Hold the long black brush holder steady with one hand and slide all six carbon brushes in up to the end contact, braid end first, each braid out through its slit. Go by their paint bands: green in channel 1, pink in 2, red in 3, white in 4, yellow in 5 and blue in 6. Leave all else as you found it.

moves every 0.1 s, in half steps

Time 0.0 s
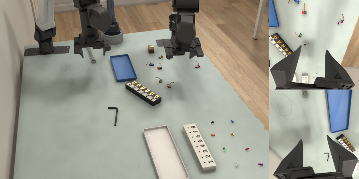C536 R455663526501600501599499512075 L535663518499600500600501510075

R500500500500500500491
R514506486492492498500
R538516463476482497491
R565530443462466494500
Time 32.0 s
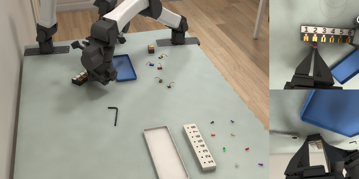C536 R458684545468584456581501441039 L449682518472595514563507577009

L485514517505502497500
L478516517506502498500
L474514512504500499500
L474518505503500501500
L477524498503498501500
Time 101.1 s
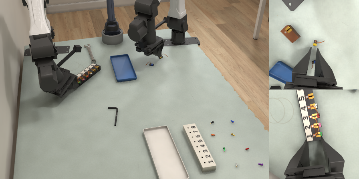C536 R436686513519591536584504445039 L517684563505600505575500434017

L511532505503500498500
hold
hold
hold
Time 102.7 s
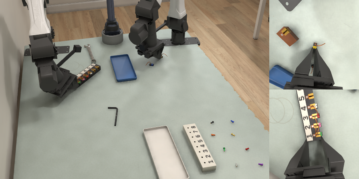C536 R436686513519591536584504445039 L518688564505600506575500434009

L477440501505468504500
L448436484504448507500
L421440468507426507500
L395450450511404509500
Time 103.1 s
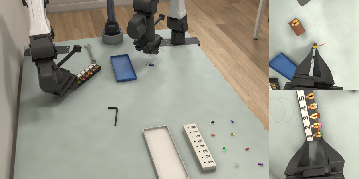C536 R436686513519591536584504445039 L513680561501600506585502447009

L374464432515384509500
L360478422520370508500
L353484415524360508500
L348490411527354508500
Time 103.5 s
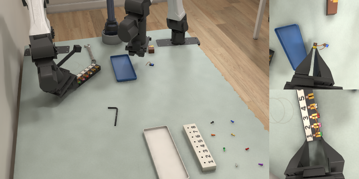C536 R436686513519591536584504445039 L496677550493599509599508492009

L344494409531352511500
L336500407532356512500
L328506410532364515500
L335514417532380515500
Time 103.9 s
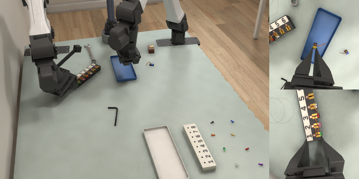C536 R436686513519591536584504445039 L476677537481598511588512547009

L348520430529396515500
L371528453527418511500
L394532477523440509500
L418528492
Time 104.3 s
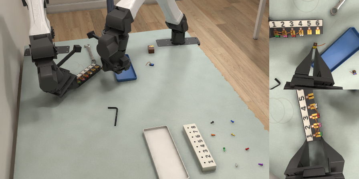C536 R436686513519591536584504445039 L462680531474596512568509573009

L436520501
L448512505
L457504504504490507500
L463500503503494508500
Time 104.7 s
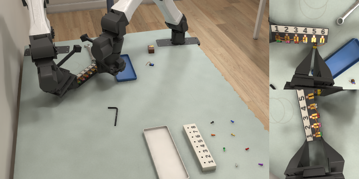C536 R436686513519591536584504445039 L456682532472595514560506580009

L468500502504498509500
L471500503
hold
R476554468488502515500
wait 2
L467500500
L462502496502500511500
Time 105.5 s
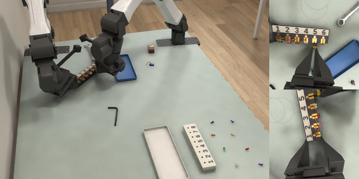C536 R436686513519591536584504445039 L455682532471595514559506580009

L458502491500500512500
L458504487498498511500
L460506486
L463506488497498509500
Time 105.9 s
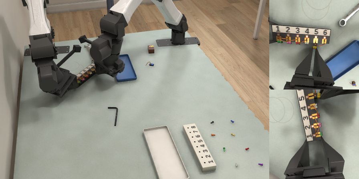C536 R436686513519591536584503446039 L454683532471595514559506581009

L468500495496496508500
L471490495494492506500
L479482497491488501500
R479552468 L486478500487482494500
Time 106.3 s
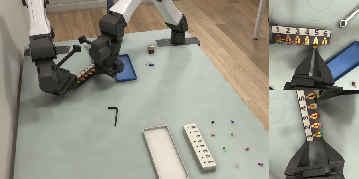C536 R436686513519591536584503446039 L454683532472595514558505581009

L488476503485478491500
L487476506483478489500
L492478513488482489500
L495482515492486488500
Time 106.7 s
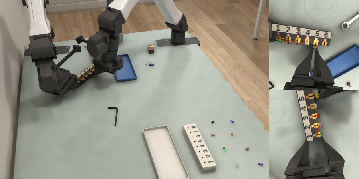C536 R436686513519591536584503446039 L453682533477597508553506585009

L497486514
L498490508497492495500
hold
hold
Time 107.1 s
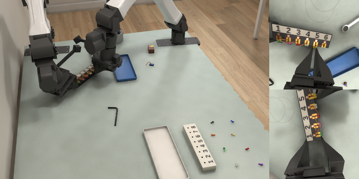C536 R436686513519591536584503446039 L453682533479598506550505587009

L501490504499498498510
L501490504499498498508
hold
hold
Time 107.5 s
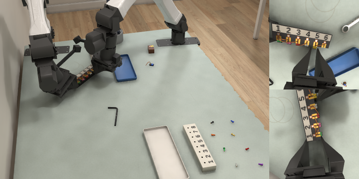C536 R436686513519591536584504446039 L453682533479598506549505587017

L502488503
L509478496496500501500
L521470488496502501500
L534466487
L550462489494500499500
L571456487491498501500
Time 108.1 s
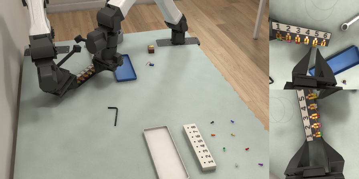C536 R436686513519591536584504446039 L455681532479598505549506587017

L591454493489494502500
L619458510489490502500
L641464525489488502500
L659470534490486499500
